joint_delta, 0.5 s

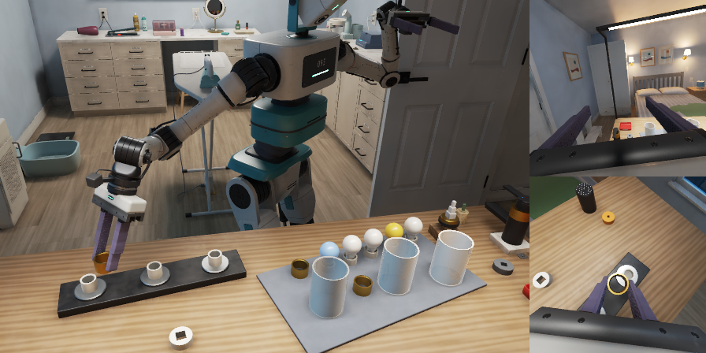R joints -41 39 79 94 -143 93 37, 70 -789 107, -1 -42 -91, -100 2 0, 44. L joints 43 54 14 143 -104 75 30, 424 203 536, 84 -53 -7, -53 -84 3, 128. Torso joints 388. Base. Camera 800 -1173 735, -52 71 -48, 80 60 2

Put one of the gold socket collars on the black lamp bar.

R495506511461505479474493 L501501499501500500501500 B500500500
